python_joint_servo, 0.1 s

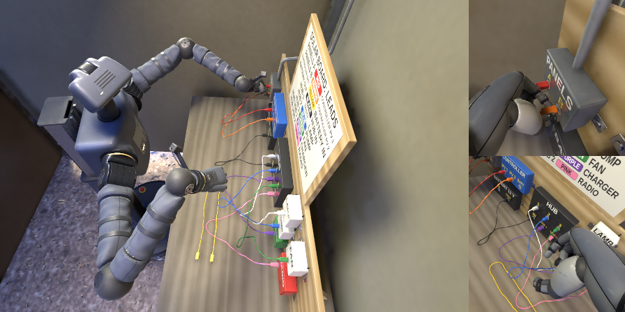R joints 142 84 -101 122 -68 82 -146, 387 -287 362, -7 25 -97, 96 26 0, 24, tips 15 20 125, 15 74 125, 7 43 74, -10 40 66, -21 39 60. L joints 108 33 -120 80 -126 72 -28, 742 290 203, 64 -12 -76, -18 -98 1, 1, tips 15 -35 124, 16 -58 125, 7 -45 63, -10 -42 57, -22 -42 51. Torso joints 639. Base. Camera 365 -692 1116, 13 55 -83, 99 -16 5
right.servo_j([2.480, 1.463, -1.762, 2.126, -1.194, 1.427, -2.552])
right.gripper.move(0.024)
right.move_thumb(0.015, 0.020, 0.125)
right.move_index(0.015, 0.074, 0.125)
right.move_middle(0.007, 0.043, 0.074)
right.move_ring(-0.010, 0.040, 0.066)
right.move_little(-0.021, 0.039, 0.060)
left.servo_j([1.890, 0.580, -2.091, 1.396, -2.201, 1.249, -0.496])
left.gripper.move(0.001)
left.move_thumb(0.015, -0.035, 0.124)
left.move_index(0.016, -0.058, 0.125)
left.move_middle(0.007, -0.045, 0.063)
left.move_ring(-0.010, -0.042, 0.057)
left.move_little(-0.022, -0.042, 0.051)
torso.move(0.639)
base.move(0.000, 0.000, 0.000)

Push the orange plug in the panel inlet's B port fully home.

right.gripper.move(0.023)
right.move_index(0.015, 0.073, 0.125)
right.move_middle(0.007, 0.043, 0.075)
left.servo_j([1.890, 0.581, -2.090, 1.394, -2.202, 1.241, -0.503])
left.gripper.move(0.000)
left.move_thumb(0.020, -0.068, 0.108)
left.move_index(0.023, -0.027, 0.108)
left.move_ring(-0.011, -0.042, 0.056)
left.move_little(-0.021, -0.041, 0.052)
